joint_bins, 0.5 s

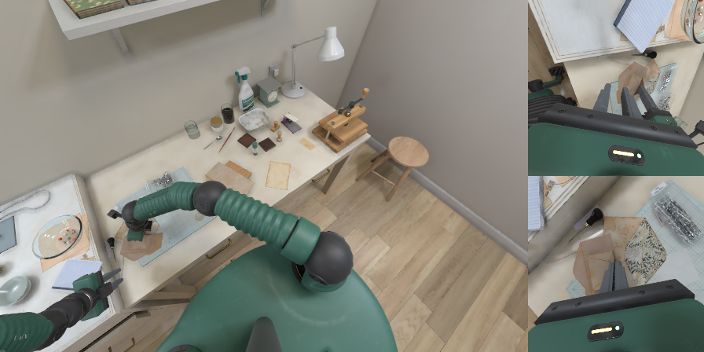R joints -22 85 42 48 130 -36 -1, 580 248 791, 22 34 -91, 84 -55 0, 2. L joints 28 36 -8 132 100 27 120, 434 337 874, 44 -16 -88, 83 -30 47, 24. Torso joints 668. Base. Camera 89 -37 1639, 41 -31 -86, -60 -80 0

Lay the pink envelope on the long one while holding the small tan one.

136 95 121 158 142 125 134 0 128 128 128 128 128 128 128 56 128 128 128 128
